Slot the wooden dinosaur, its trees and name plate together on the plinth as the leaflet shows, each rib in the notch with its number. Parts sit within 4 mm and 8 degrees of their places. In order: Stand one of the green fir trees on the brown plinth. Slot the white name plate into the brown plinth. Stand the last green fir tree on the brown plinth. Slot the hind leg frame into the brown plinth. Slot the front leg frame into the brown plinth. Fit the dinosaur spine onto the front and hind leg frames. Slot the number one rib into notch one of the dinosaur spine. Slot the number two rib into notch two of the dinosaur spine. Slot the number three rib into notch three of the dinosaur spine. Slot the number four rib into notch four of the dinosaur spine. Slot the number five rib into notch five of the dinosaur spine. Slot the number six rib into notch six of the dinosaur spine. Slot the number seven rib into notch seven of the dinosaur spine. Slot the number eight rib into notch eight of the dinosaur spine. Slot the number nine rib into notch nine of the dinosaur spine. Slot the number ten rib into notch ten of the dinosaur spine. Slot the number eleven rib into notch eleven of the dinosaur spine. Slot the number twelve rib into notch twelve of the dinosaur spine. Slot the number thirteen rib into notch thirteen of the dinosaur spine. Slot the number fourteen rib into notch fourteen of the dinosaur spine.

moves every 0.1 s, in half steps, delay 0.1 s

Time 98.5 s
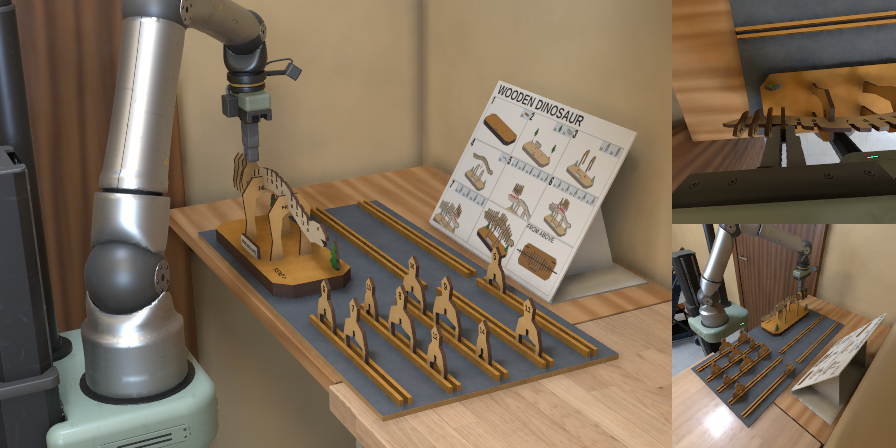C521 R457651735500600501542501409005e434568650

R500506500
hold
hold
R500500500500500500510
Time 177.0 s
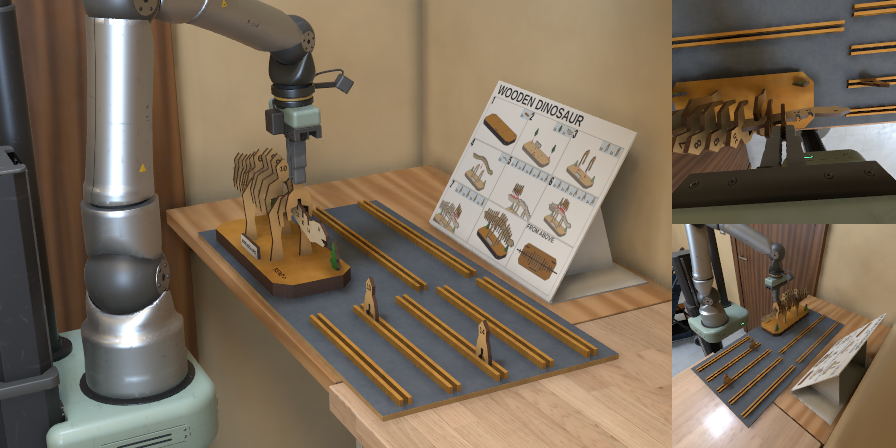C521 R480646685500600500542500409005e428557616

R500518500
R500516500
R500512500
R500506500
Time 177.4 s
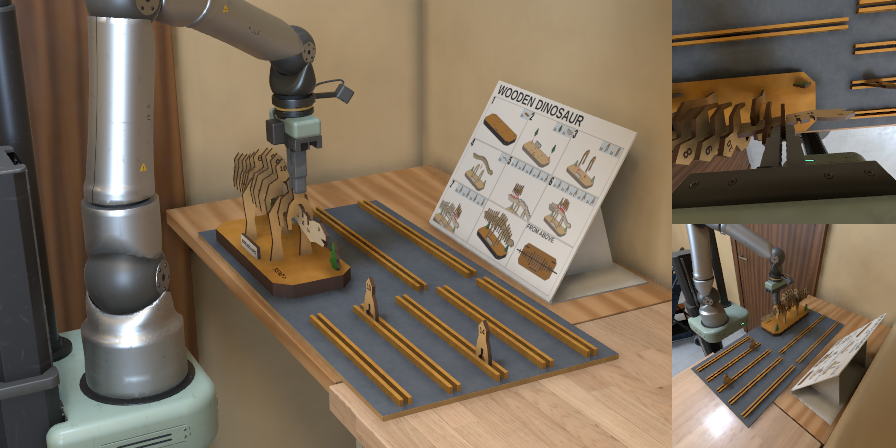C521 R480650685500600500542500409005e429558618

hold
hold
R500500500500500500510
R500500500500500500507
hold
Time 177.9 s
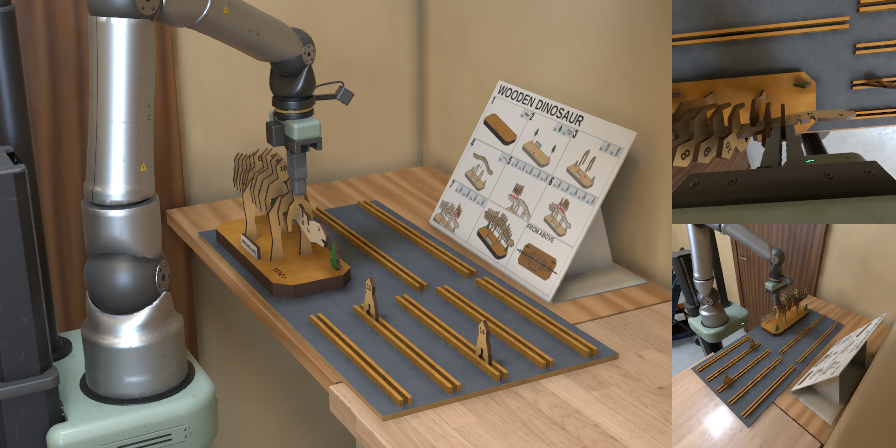C521 R480650685500600500542500409012e429558618

hold
R500496500
R500474500
R501450498500502500500
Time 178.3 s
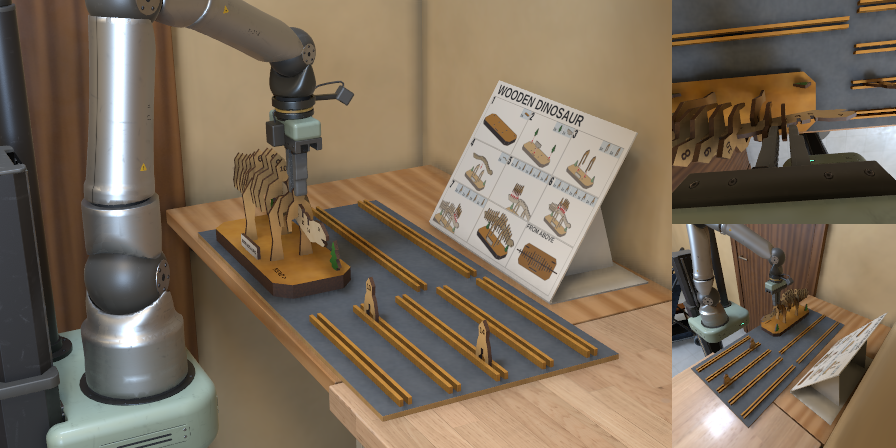C521 R480650685500600500542500409012e429558618

R507448488500508500500
R515462479500516500522
R524480465500526500500
R530494455500534500500
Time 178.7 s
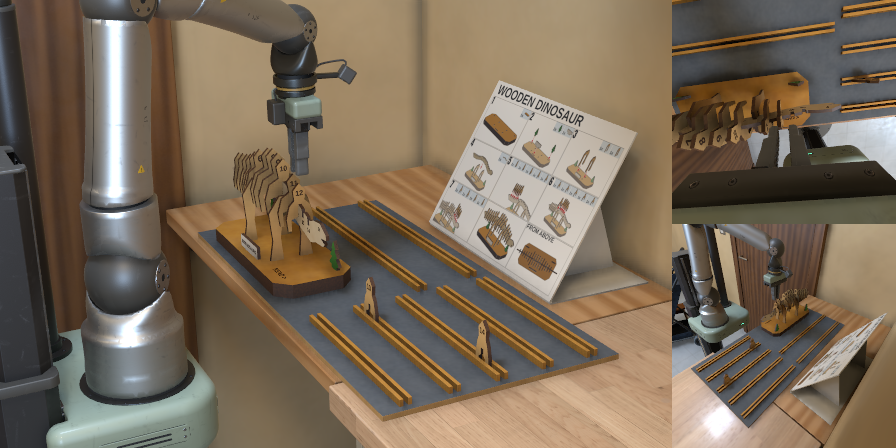C521 R481640683500600500536500407023e428557613

R532508449500538500500
R531520450500538500500
R531530450500538500500
R532536449500538500500
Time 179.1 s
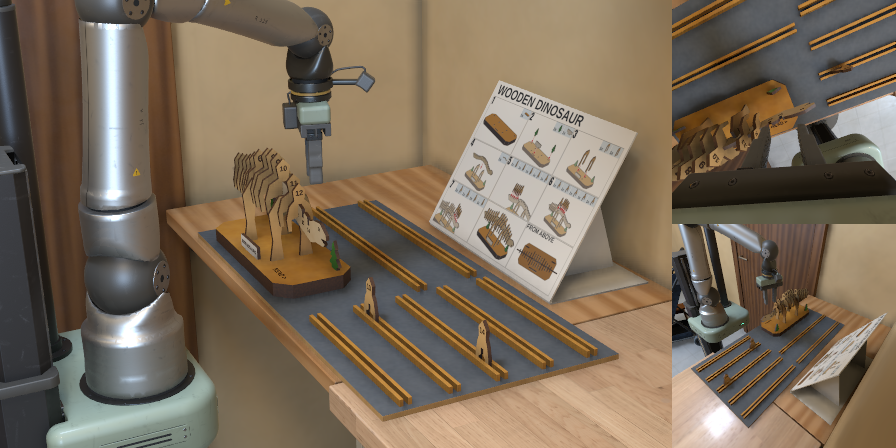C521 R488641672500600500510500400034e428557610

R532542449500538500500
R533546452500536500500
R533546452500536500500
R533548452500538500500
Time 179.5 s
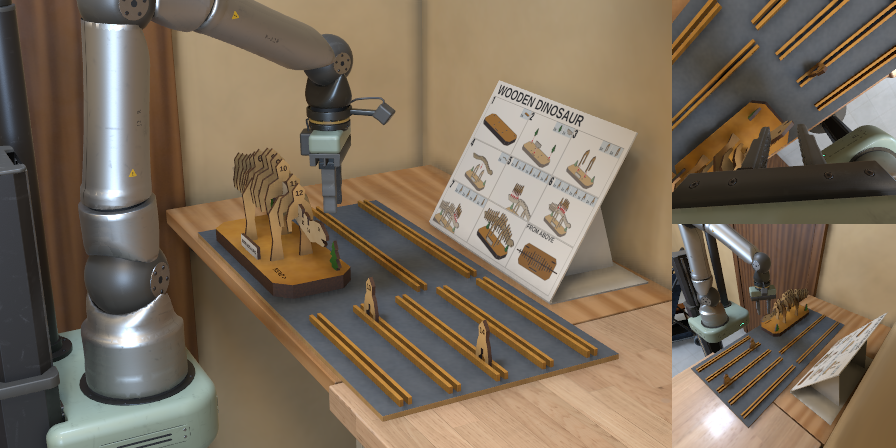C521 R496651660500600501478501403034e429557611

R532548449498538499500
R531544450498536499500
R533540452500538500500
R531538453500536500500e518504531
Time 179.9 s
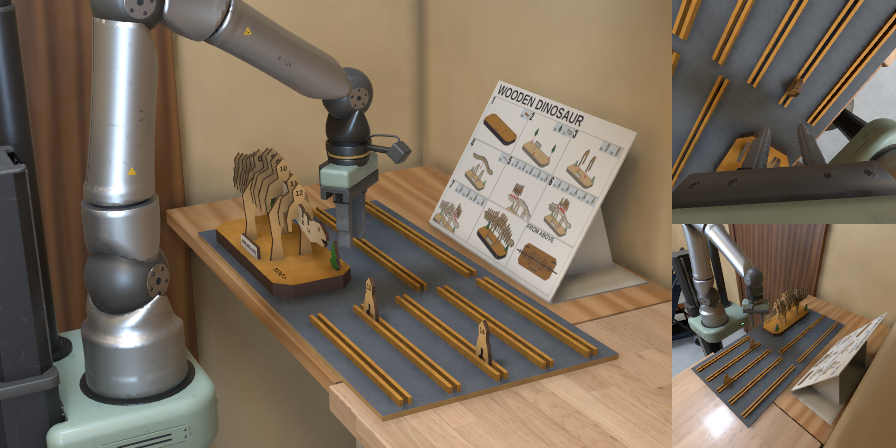C521 R502660650500600500454500411034e432558614

R525530461500528500500
R517522473500520500500
R511512483500512500500
hold
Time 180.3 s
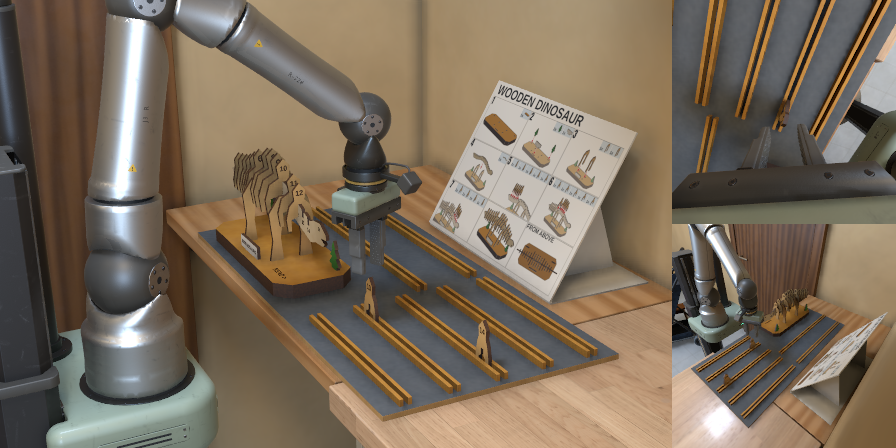C521 R508667642500600500435500424034e436559620

hold
hold
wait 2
R499500502
hold
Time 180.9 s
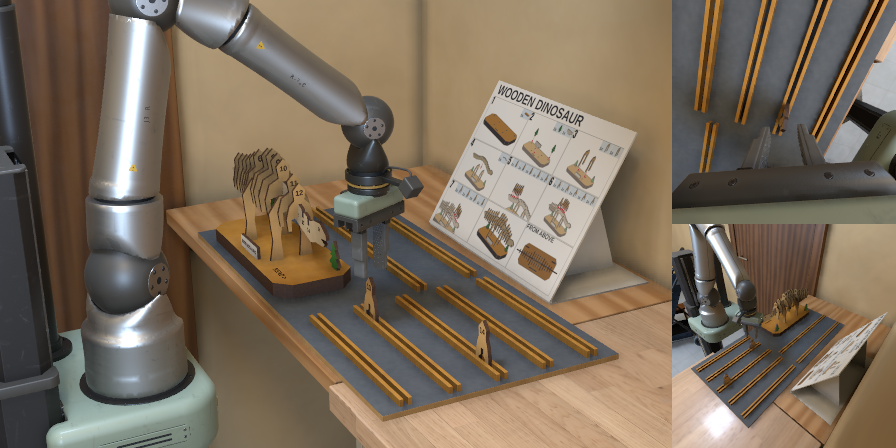C521 R508668641500600500434500425034e436559620

hold
hold
R500514500500516500500
R500526500500532500500
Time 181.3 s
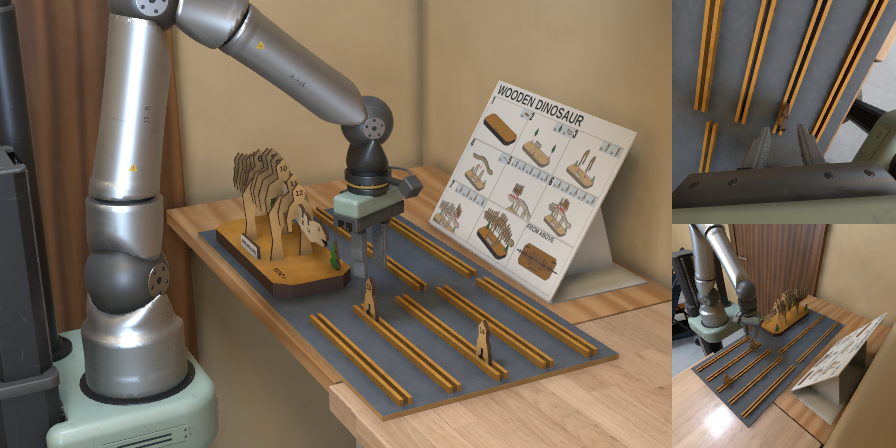C521 R508668641500600500433500426034e436559620

R500528500500536500500
R500522500500536500500
R500516500500536500500
R500510503500534500500
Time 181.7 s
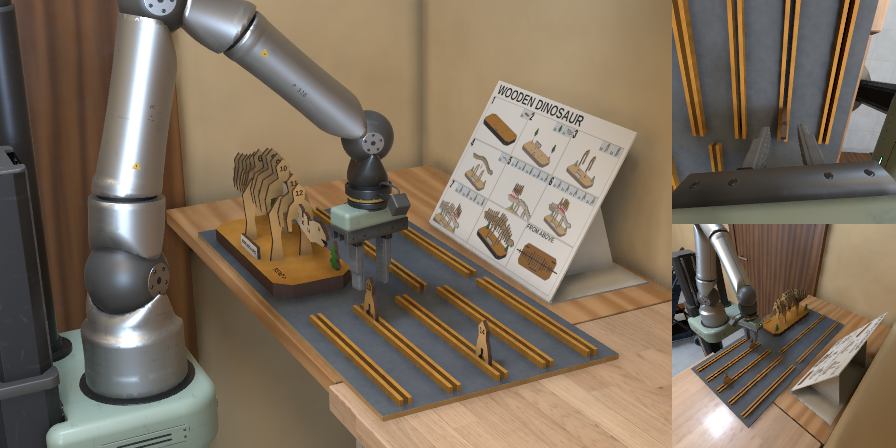C521 R508674641500600500413500450034e438560625

R499504502500520500500
hold
R501500498500502500500
R501500498500500500484
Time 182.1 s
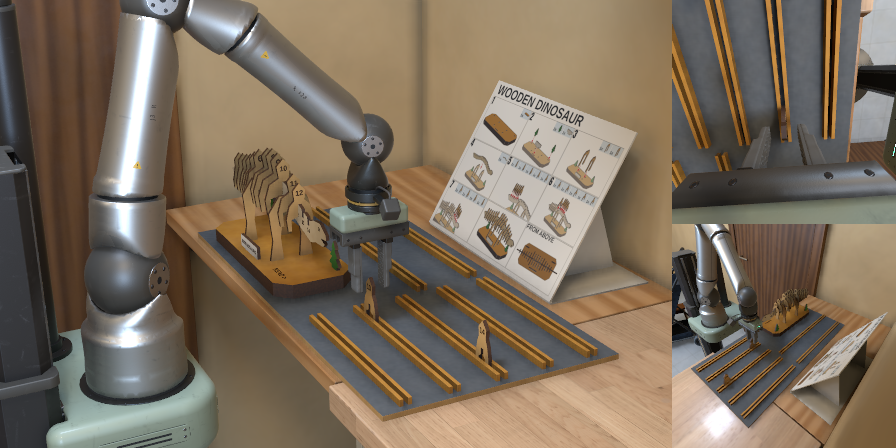C521 R508674642500600500409500458034e439560626

R500500500
hold
hold
R500500500500500500482
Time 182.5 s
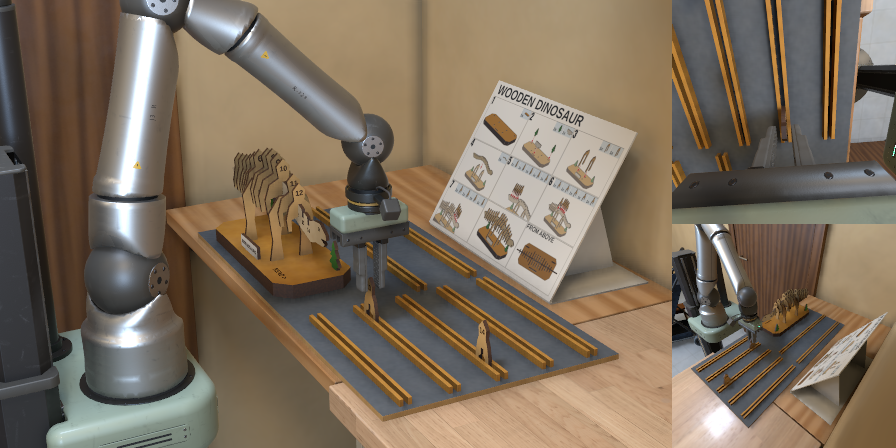C521 R508674642500600500409500458018e439560626

hold
hold
hold
R500496500
R500478500
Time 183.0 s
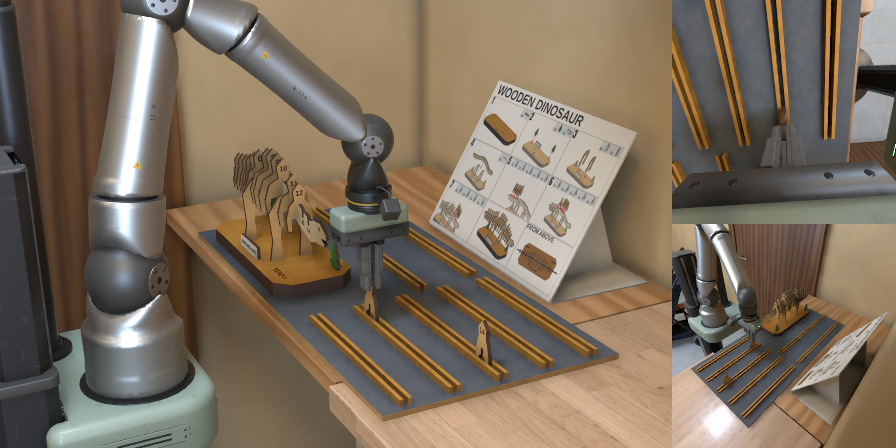C521 R508674642500600500409500458005e438560626

R500460500
R495448506500492500500
R490444515500484500500
R484444523500474500500
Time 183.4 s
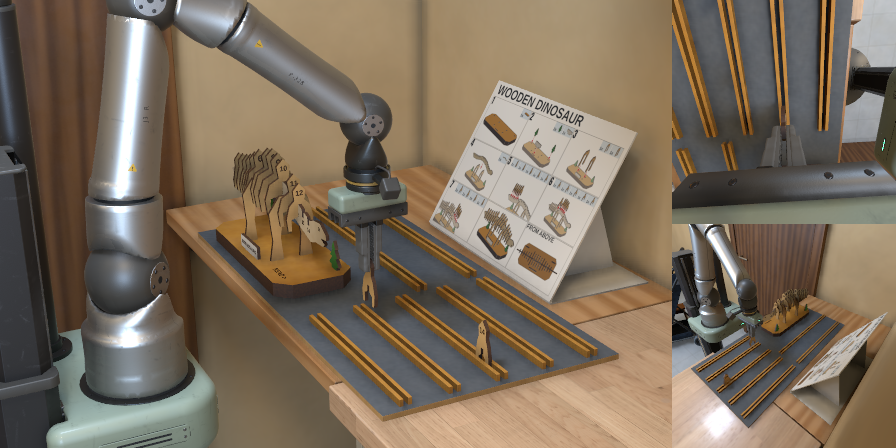C521 R507664643500600500412500453005e434558617

R481444529500466500500
R479444532500462500500
R479446532500462500500
R479448532500464500500
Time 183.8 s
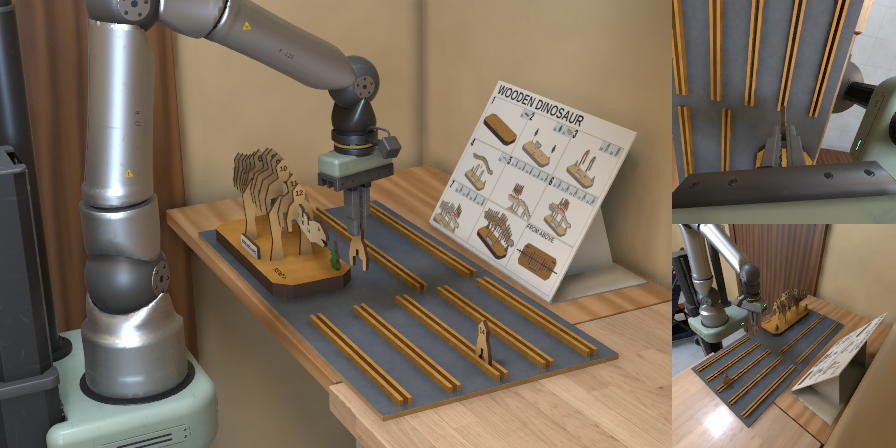C521 R503651650500600500428501431005e430557609

R477450533500464500500
R477452533500462500500
R479456532499462502500
R480460533499462502500
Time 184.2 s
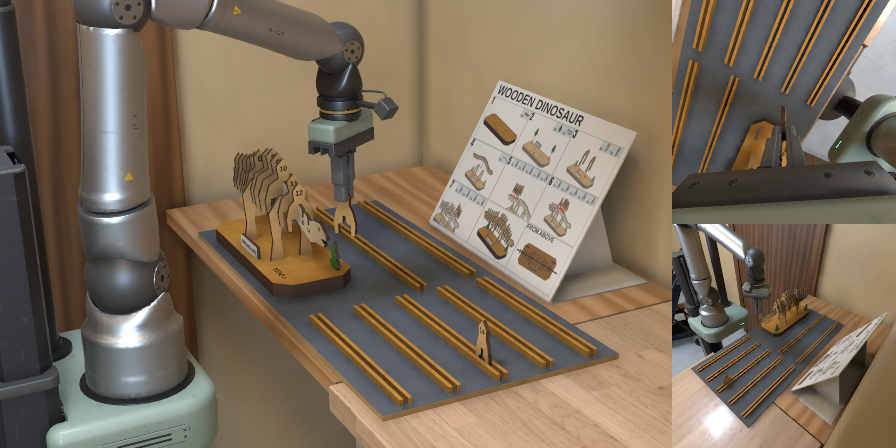C521 R498641657500600500450500413005e428557605

R480464533502464501500
R479472532502464501500
R479478532500462500500
R477484533500462500500
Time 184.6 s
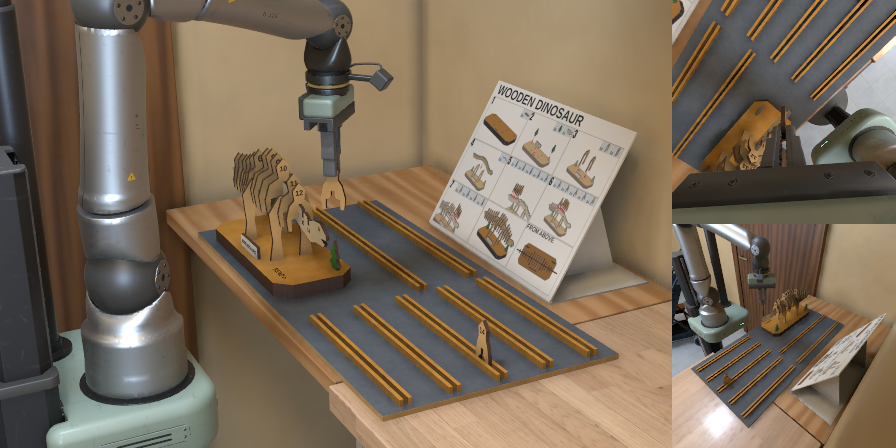C521 R493634664500600500477500403005e427557604

R479490532500464500500
R479500532500464500500
R479508532500462500500
R479518532500462500500
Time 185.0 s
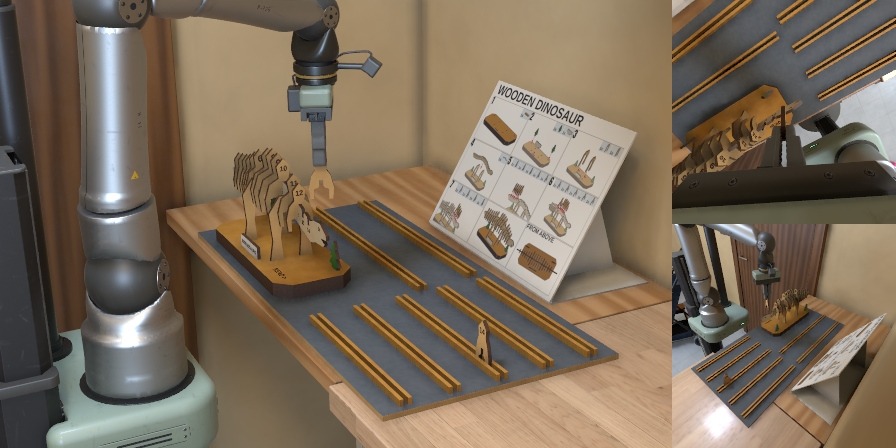C521 R488633671500600500506500400005e428557606

R479526532500464500500
R479534532500464500500
R479538532500464500500
R482536524500470500500
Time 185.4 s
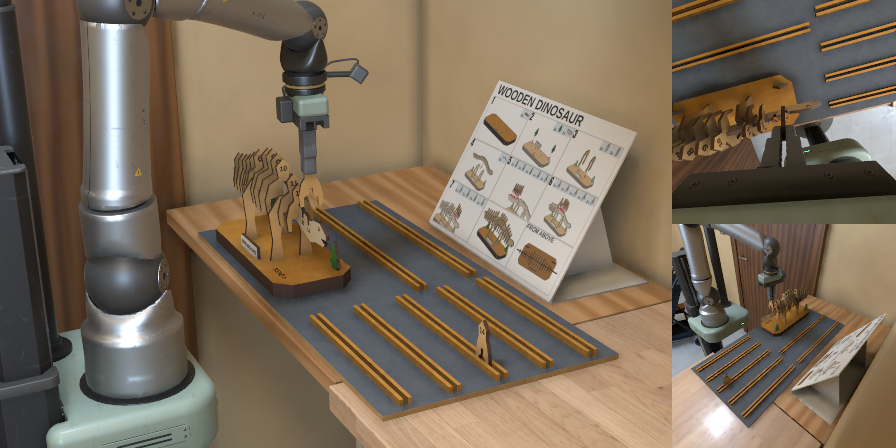C521 R484640678500600500533500406005e428557611

R489530517500480500500
R495518509502490501500
R497506503
R500500500500500500500
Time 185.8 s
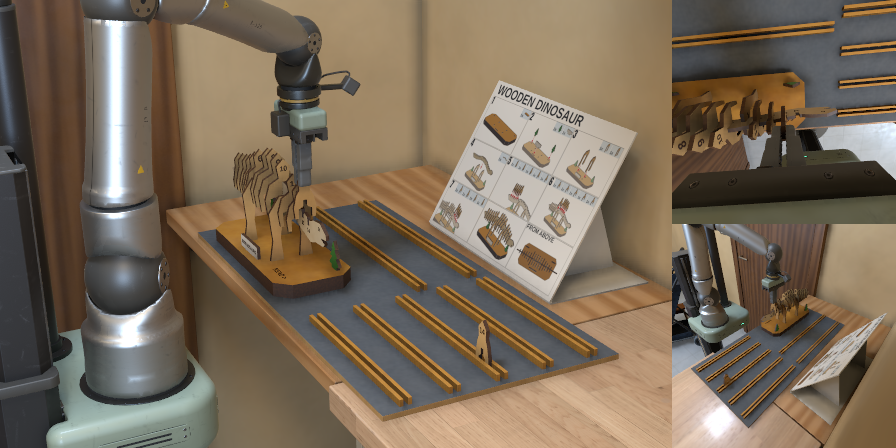C521 R482645680499600500542500409005e428557613

hold
R500502500
R498508499
R500514497
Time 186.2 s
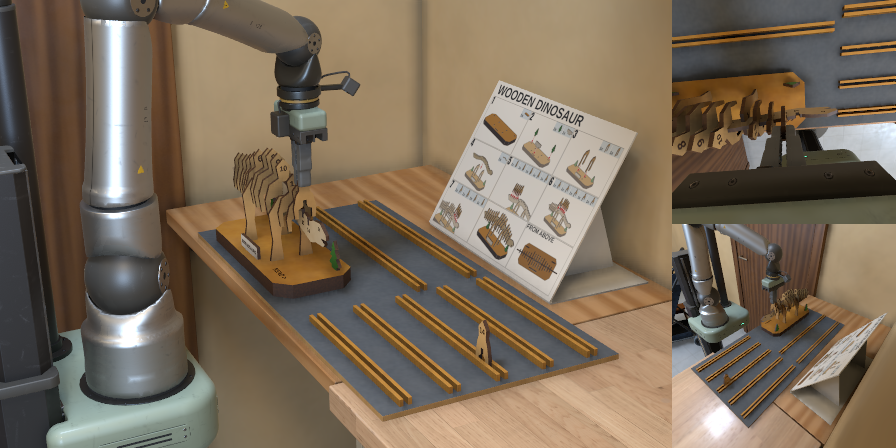C521 R482645680500600500542500409005e428557614

R501520498
R500522500
R500520500
R500518500
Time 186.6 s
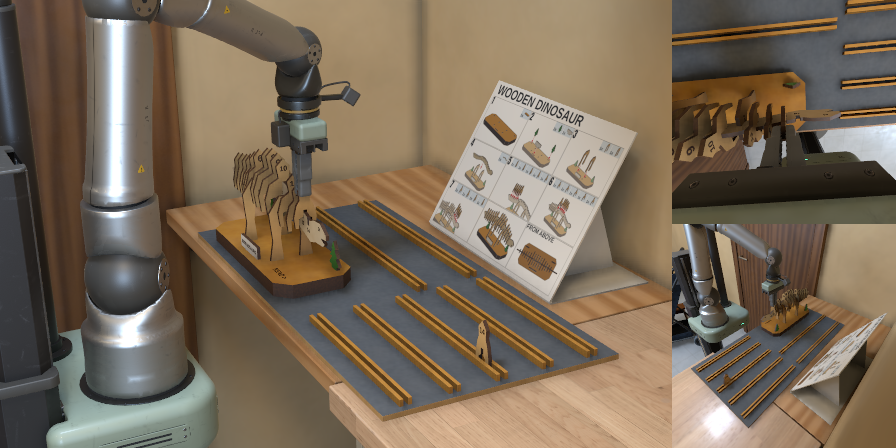C521 R482650680500600500542500409005e429557615

R500514500
R500512500
hold
hold
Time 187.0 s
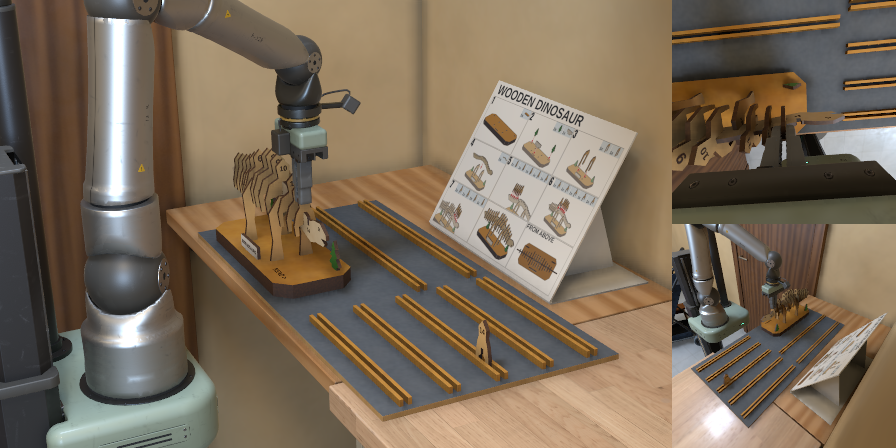C521 R482652680500600500542500409005e429557616

hold
R500500500500500500510
R500500500500500500507
hold
hold
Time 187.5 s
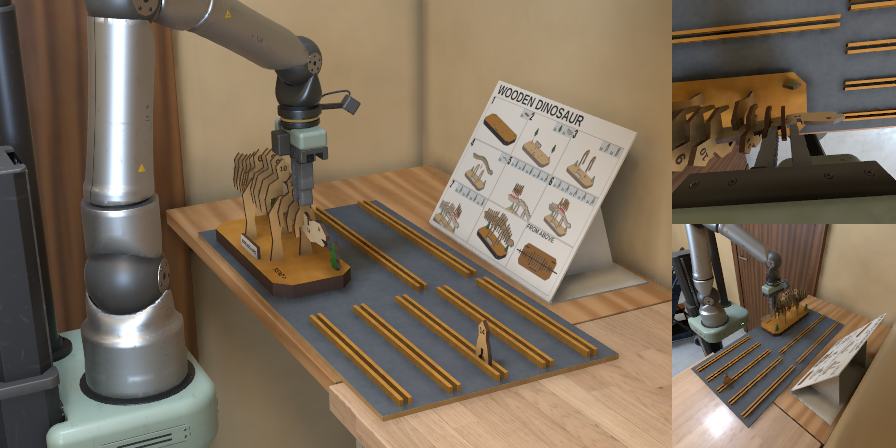C521 R482652680500600500542500409012e429557616

R500492500
R500476500
R501466498
R503464497500502500500
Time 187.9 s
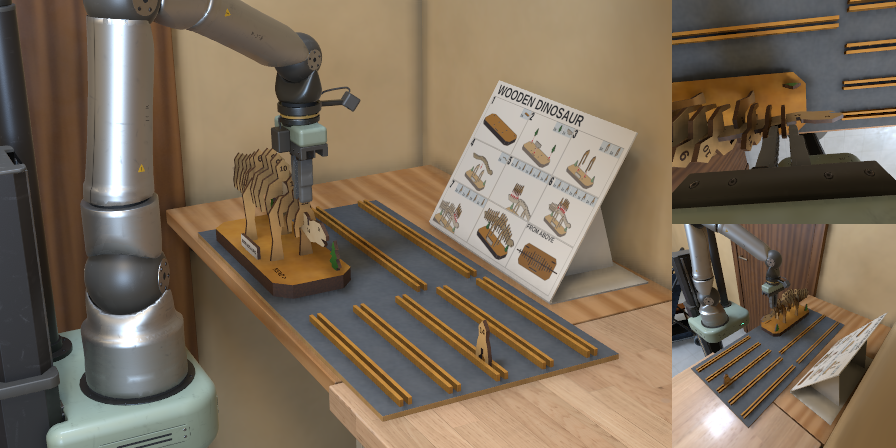C521 R482649680500600500542500409012e429557614

R510470488500506500500
R523480472500512500500
R540490452500520500522
R555502434500528500500
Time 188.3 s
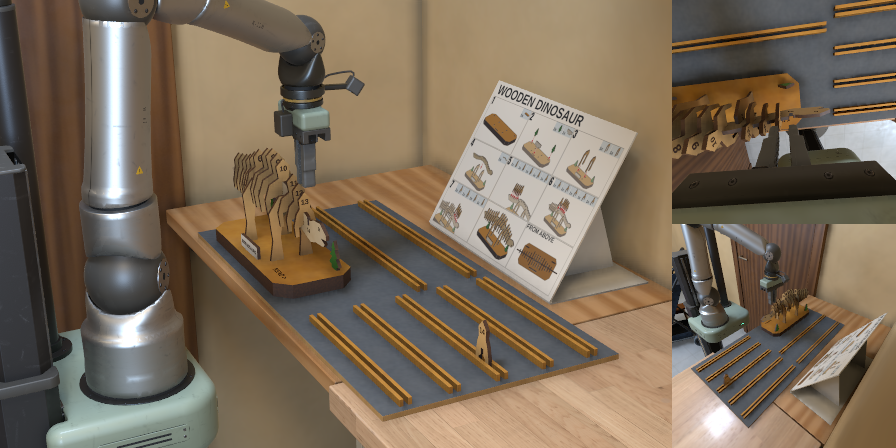C521 R484644677500600500538500407012e428557612

R564512423500532500500
R568518419500534500500
R568524419500536500500
R569528417498536499500
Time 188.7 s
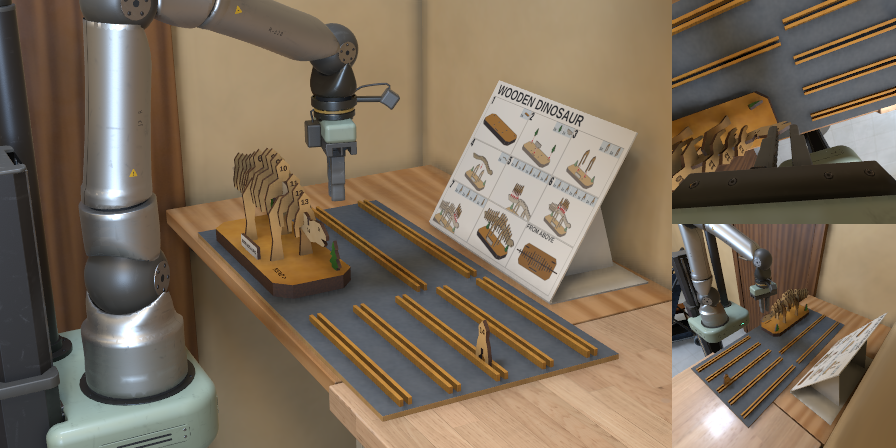C521 R500646659499600501512501401034e430557611

R569530417498536499500
R571530418500536500500e527506549
R571530418500534500500
R570530420498534499500
